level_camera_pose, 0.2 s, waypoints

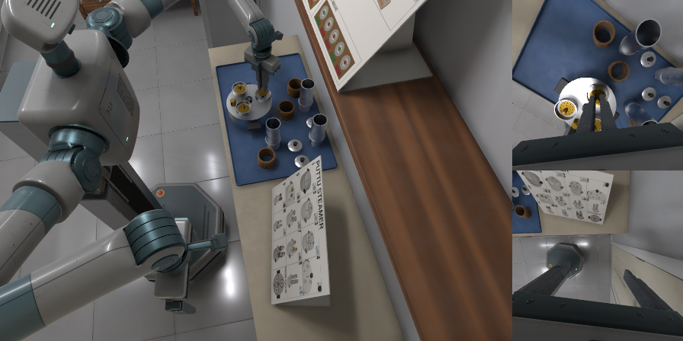R -163 735 141, 0 100 0, 1 0 -100, 128. L -10 1036 918, 0 100 -1, 80 0 -60, 11. Base. Camera 1209, -3 88 47, 100 4 0
R459684285500600500501500400128 L497759479500600499580500440011 B500500500

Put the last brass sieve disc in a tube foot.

L497760480500600499580499440000
